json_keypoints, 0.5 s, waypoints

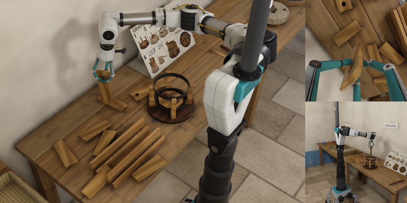R 653 2 237, 14 7 -99, -49 87 -1, 7, tips 0 -16 197, 3 5 198, -5 5 198. Base. Camera -389 896 1459, 45 -54 -71, -77 -64 0
{"arm": {"points": [635.4, -7.2, 355.4, 659.1, -9.9, 237.0, 646.2, 13.3, 236.9], "thumb": [0.0, -16.3, 197.5], "index": [3.3, 5.0, 197.6], "middle": [-4.8, 4.6, 198.0]}, "base": [0.0, 0.0, 0.000]}

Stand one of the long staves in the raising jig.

{"arm": {"points": [576.0, -139.8, 439.6, 597.4, -125.0, 321.4, 566.9, -121.2, 320.4], "thumb": [0.0, 0.3, 191.3], "index": [-15.5, -8.7, 187.7], "middle": [15.4, -8.3, 187.4]}, "base": [0.0, -0.1, 0.000]}
